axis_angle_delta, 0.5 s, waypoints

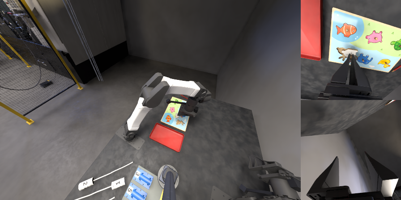R 267 -322 964, 98 14 -14, -10 96 28, 75. L 350 92 916, 0 2 -100, 99 15 0, 6. Camera -93 43 1495, 57 36 -73, 54 -84 0

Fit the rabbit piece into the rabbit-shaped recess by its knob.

right position: 0.0 0.0 0.0
left position: -2.0 -3.0 -1.1; rotation: -0.01 0.00 -1.00 15.9; gripper: 0.0
